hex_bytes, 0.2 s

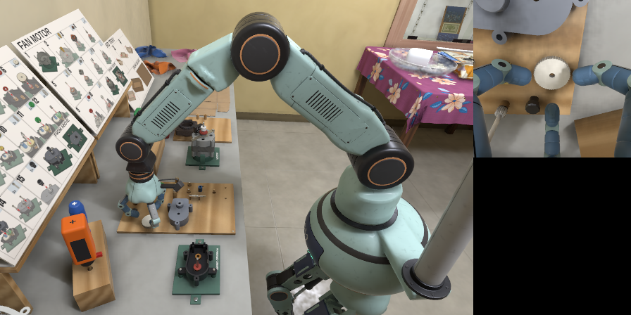R -199 644 559, 1 100 0, -44 0 -90, 48, tips 0 -32 133, 28 16 133, -28 16 133. Base. Camera 671, 5 60 80, 100 -8 0

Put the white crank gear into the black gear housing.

7FC7FC871800800800A94800800800800800800800800800800800800
